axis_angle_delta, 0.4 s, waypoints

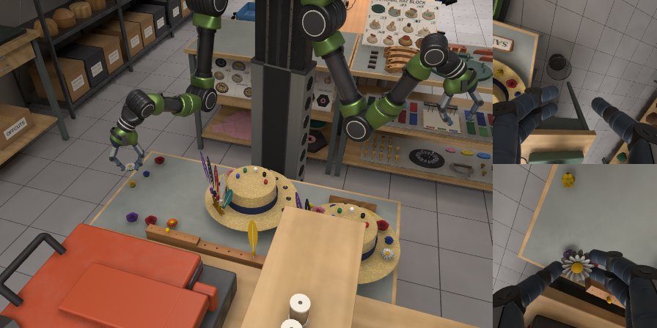R 564 -256 179, 13 8 -99, -74 67 -4, 29, tips 0 -22 145, 12 25 146, -12 23 147. L 85 691 411, 1 26 -97, -40 89 23, 40, tips 0 29 146, 12 -28 146, -12 -28 146. Base. Camera 1324 677 1086, -67 -40 -62, -51 86 -1

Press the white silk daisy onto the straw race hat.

right position: -3.1 10.7 8.0; rotation: 0.08 -0.77 0.64 5.8; gripper: 1.5; thumb: 0.0 1.5 -0.5; index: 0.0 -1.2 -0.4; middle: 0.0 -1.3 -0.4
left position: 0.0 0.0 0.0; gripper: 3.9; thumb: 0.0 0.0 0.0; index: 0.0 0.0 0.0; middle: 0.0 0.0 0.0
base: 0.0 0.0 0.0
